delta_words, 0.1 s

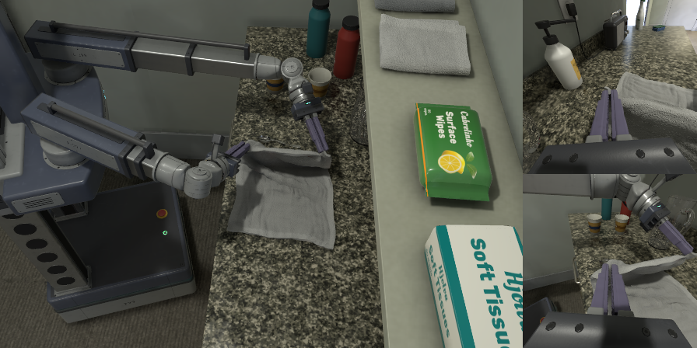R -62 1038 872, 42 41 81, 89 0 -46, 4. L 154 1039 868, 33 42 -85, -93 0 -37, 4. Camera 1174, -1 80 60, 100 1 0

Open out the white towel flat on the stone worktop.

R left 4 up 7 near 52 tipaway 1 cw 6 tipright 1 open 1 L left 4 up 7 near 62 tipnear 2 tipright 1 open 3
